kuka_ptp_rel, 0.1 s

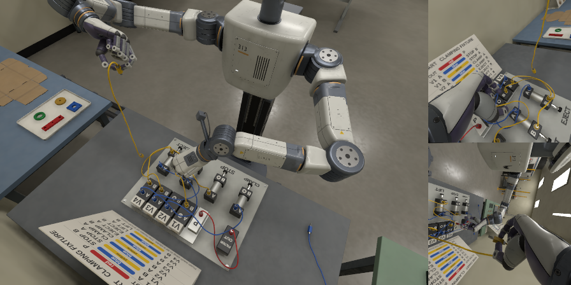R joints 91 73 -60 97 144 -80 -114, 488 -270 488, 62 52 -59, -64 77 0, 2, tips 18 34 107, 18 57 108, 7 45 62, -10 44 56, -22 42 51. L joints 78 29 -83 103 66 -54 52, 530 -52 212, -18 -29 -94, -85 53 0, 21, tips 15 -22 124, 15 -72 125, 6 -44 74, -10 -41 66, -22 -39 59. Torso joints 765. Base. Camera 814 210 897, -51 -26 -82, -50 87 3

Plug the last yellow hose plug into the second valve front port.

R: PTP_REL {A1 1.74, A2 -2.13, A3 0.59, A4 -0.25, A5 -1.09, A6 -0.01, A7 2.86}
R: GRIP(0.0)
L: PTP_REL {A1 0.09, A2 0.00, A3 0.02, A4 0.08, A5 -0.34, A6 -0.24, A7 0.59}
L: GRIP(20.4)
